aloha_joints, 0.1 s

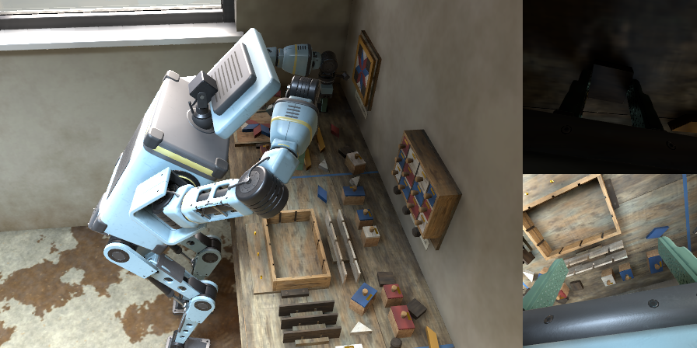R joints 159 27 -86 95 -53 107 -106, 419 -108 313, 0 0 -100, 0 100 0, 110. L joints -50 119 75 61 97 -86 0, 568 561 21, 1 0 -100, 1 -100 0, 44. Torso joints 352. Base. Camera 316 -1183 1211, 0 74 -68, 100 2 2
[-0.869, 2.079, 1.310, 1.069, 1.693, -1.498, 0.005, 0.40, 2.775, 0.479, -1.505, 1.652, -0.929, 1.864, -1.849, 1.00, 0.352, 0.000, 0.000, 0.000]

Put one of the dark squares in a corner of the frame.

[-0.816, 2.089, 1.308, 1.057, 1.693, -1.558, 0.002, 0.31, 2.775, 0.481, -1.505, 1.654, -0.929, 1.864, -1.849, 1.00, 0.352, 0.000, 0.000, 0.000]
